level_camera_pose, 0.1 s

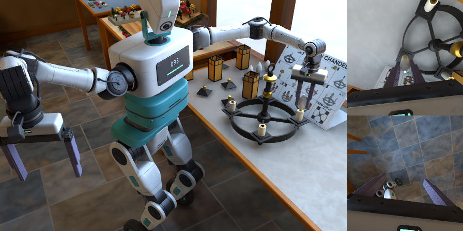R -338 556 545, 0 100 0, -100 0 -3, 128. L 520 780 1125, 0 100 0, -86 0 51, 33. Base. Camera 1701, -3 59 81, 100 5 0
R416639386500600500400500497128 L630695531500600500414500551033 B500500500

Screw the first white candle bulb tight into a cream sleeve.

L630695531500600500450500586000
